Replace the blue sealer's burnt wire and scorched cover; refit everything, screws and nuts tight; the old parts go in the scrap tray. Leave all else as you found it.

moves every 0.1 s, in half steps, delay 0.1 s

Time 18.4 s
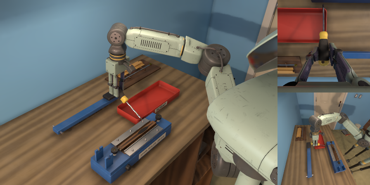C536 R484673490500600500434500425032e571625469

R513494489
R516482484
R519470484498500499500
R521462481
R527458475e524474487
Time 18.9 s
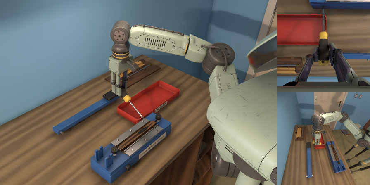C536 R488667486500600500434500425032e575622468

R533456472e530472485
R535456468e533476484
R539460466e535480486
R540466465
R540472465e534506497
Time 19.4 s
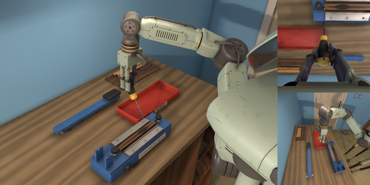C536 R498656477500600501434500425031e585616464

R540478465e533516502
R539484466
R538488468
R535490468
R529494474
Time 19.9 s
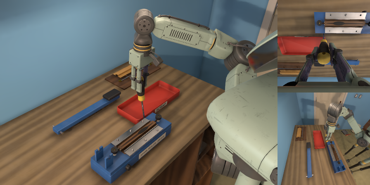C536 R508652468500600501434500425031e594618463

R522498479
R518500486
hold
R501498498498500499500
R500498500498500499490
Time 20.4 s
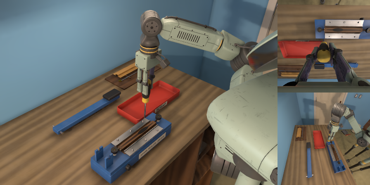C536 R512651465500600500434500425031e598618462

R500500500498500499490
R500500500500500500490
hold
hold
hold
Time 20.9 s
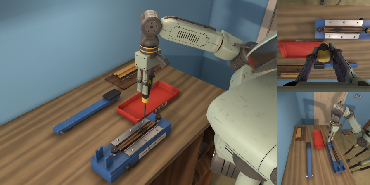C536 R512651465500600500434500425031e598618462

hold
hold
R497476505e495484494
R491454506500502500500
R491446499500512500500
R491454489500528500500
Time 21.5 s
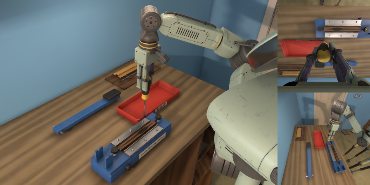C536 R511645466500600500433500426031e595614460

R486472475500556500500e485476490
R480492463500582500500e480496503
R475500455500600500500e481490499
R473500451500606500500e481486496
R474500450500608500500e474494501
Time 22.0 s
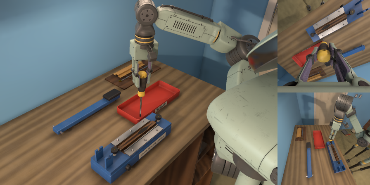C536 R506640457500600500401500485031e590609459

R475500453500608500500e468512514
R477500456500602500500e470504508
R479500460499588502500e476498503
R483504468499568502500e486494500
R490510483500542500500e495492497
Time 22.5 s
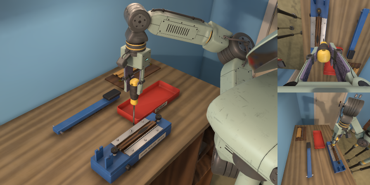C536 R500640445500600500427500568031e583609460

R496508492500520500500
hold
R500500500
R502500501500500500500
R500500500500502500500
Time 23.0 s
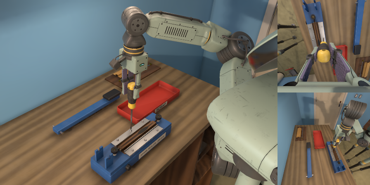C536 R499642443500600500437500578031e583608459

R500500500500512500500
R497504500500520500500
R499506502500514500500
R500508500500504500500
R500508500
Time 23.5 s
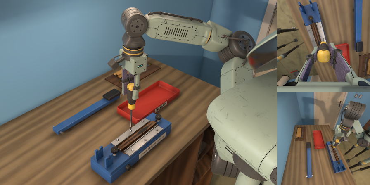C536 R498643443500600500445500584031e584607459

R500508500
R500500500
hold
hold
hold
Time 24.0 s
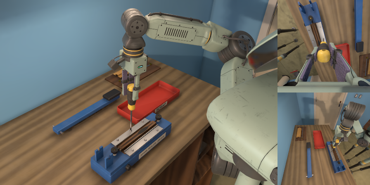C536 R498643443500600500445500584031e584607459

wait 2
R500504500
R500508500500494500500
R498508499500454500500
R497508500498408499500
R497508500498386499500
R500506500500382500500e467558533
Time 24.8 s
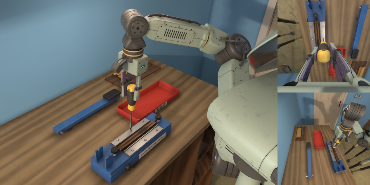C536 R498644443500600500415500552031e579616465

R501506498500380500500e484534518
R500506500498382499500e499508504
R500506500498382499500e502504501
R500506500498384499500e499504502
R500506500498382499500e498506503
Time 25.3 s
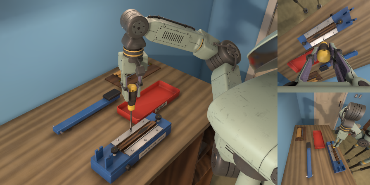C536 R498644443500600500414500449031e577620467

R501506498500380500500e502502501
R501506498500380500500e504498498
R500506500500382497500e499504502
R500506500500382497500e498506503
R502506501498384499500e500504503
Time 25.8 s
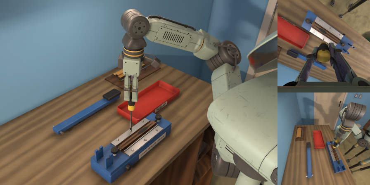C536 R498643443500600500506500400031e577620467

R502506501500382500500e502502501
R500506500500380500500e503500500
R499506502501384498500e504498498
R499506502500384500500e499504502
R500506503500384500500e500506503
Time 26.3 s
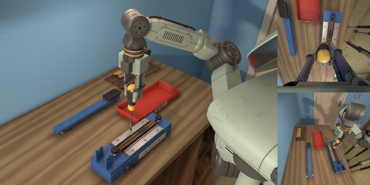C536 R499643443500600500591500459031e577620467

R499506502500382500500e503500500
R499506502500384500500e502502501
R499506502500384500500e499504502
R499506502500384500500e498506503
R499506502500384500500e499504502
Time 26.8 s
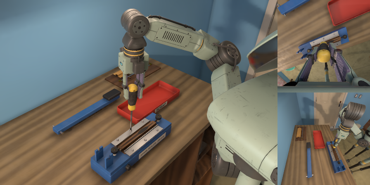C536 R499643443500600500579500562031e577620467

R497506500500382500500e493514507
R498506499500392500500e494510505
R500506500500430500500e499504502
hold
hold
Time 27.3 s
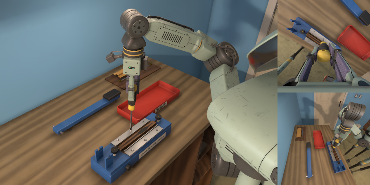C536 R499643443500600500506500600031e576622467

hold
R499498502500508500500
R500490500500522500500
R500490500500560500500e518462481
R501494498500598500500e532444469
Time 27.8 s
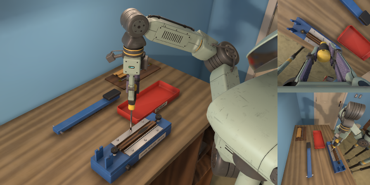C536 R499642443500600500519500598031e578618466

R501498498500614500500
R500500500500616500500e513478485
R500500500500616500500e503498500
R500500500500618500500e500502503
R501498498500618500500e499502502
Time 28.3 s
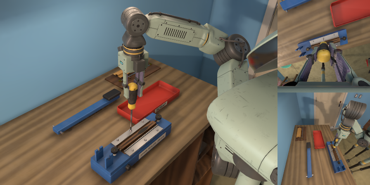C536 R499642443500600500595500531031e582611462

R501500498500616500500e498506503
R498500499500616500500e501498498
R498500499500618500500e501494496
R500498500500618500500e502496497
R500500500500616500500e500500500
